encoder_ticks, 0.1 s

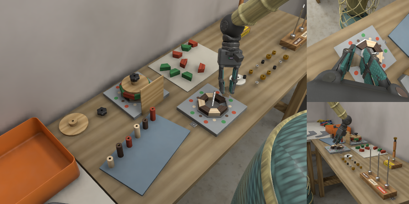R joints 132 7 22 103 -8 -60 36, 629 -57 100, -47 12 -87, 26 97 0, 24. Torso joints 586. Camera -131 351 865, 69 -11 -71, -18 -98 -2
3555,2129,2301,3216,1960,1366,2455,24,586

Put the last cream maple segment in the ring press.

3562,2123,2309,3252,1948,1387,2447,18,586
